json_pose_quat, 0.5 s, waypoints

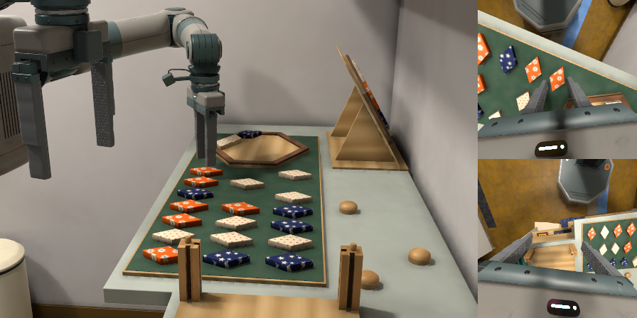R 474 -217 263, 0 0 -100, 0 100 0, 128. L 382 390 54, 0 0 -100, -71 70 0, 52. Base. Camera 940 -812 500, -35 88 -32, 93 37 0
{"right": {"position": [0.474, -0.217, 0.263], "rotation": [0.001, 0.000, -1.000, 0.000], "gripper": 0.128}, "left": {"position": [0.382, 0.390, 0.054], "rotation": [0.001, 0.385, -0.923, 0.000], "gripper": 0.052}, "base": [0.000, 0.000, 0.000]}

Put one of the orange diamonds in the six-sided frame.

{"right": {"position": [0.475, -0.217, 0.263], "rotation": [0.002, 0.000, -1.000, 0.000]}, "left": {"position": [0.383, 0.390, 0.031], "rotation": [0.002, 0.381, -0.924, 0.001]}}
